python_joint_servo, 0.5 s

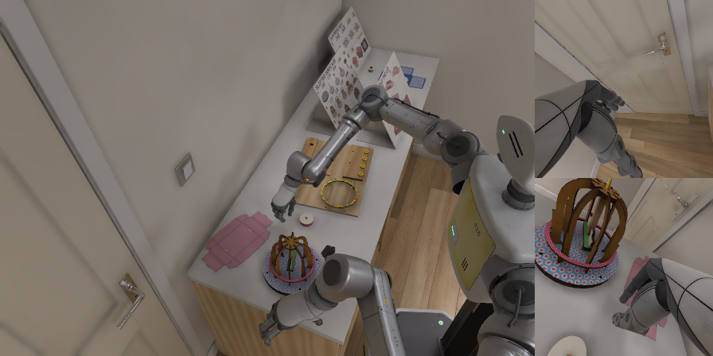R joints 54 70 -79 105 76 -31 0, 621 -316 88, -4 -5 -100, 66 75 -6, 10, tips 15 32 135, 17 69 136, 7 47 80, -11 44 71. L joints 70 72 -50 137 65 -100 92, 569 249 414, 0 0 -100, -96 -29 0, 104, tips 9 10 133, 25 -112 135, 6 -113 135, -11 -113 131. Torso joints 803. Base. Camera 531 625 1310, 11 -68 -73, -99 -8 -7
right.servo_j([0.948, 1.230, -1.384, 1.828, 1.321, -0.542, 0.008])
right.gripper.move(0.010)
right.move_thumb(0.015, 0.032, 0.135)
right.move_index(0.017, 0.069, 0.136)
right.move_middle(0.007, 0.047, 0.080)
right.move_ring(-0.011, 0.044, 0.071)
left.servo_j([1.225, 1.256, -0.875, 2.390, 1.136, -1.753, 1.611])
left.gripper.move(0.104)
left.move_thumb(0.009, 0.010, 0.133)
left.move_index(0.025, -0.112, 0.135)
left.move_middle(0.006, -0.113, 0.135)
left.move_ring(-0.011, -0.113, 0.131)
torso.move(0.803)
base.move(0.000, 0.000, 0.000)

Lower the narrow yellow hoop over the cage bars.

right.servo_j([0.827, 1.460, -1.367, 1.964, 1.817, -0.483, -0.747])
right.move_thumb(0.016, 0.032, 0.134)
right.move_index(0.016, 0.069, 0.135)
left.servo_j([1.229, 1.255, -0.875, 2.388, 1.139, -1.755, 1.609])
torso.move(0.801)
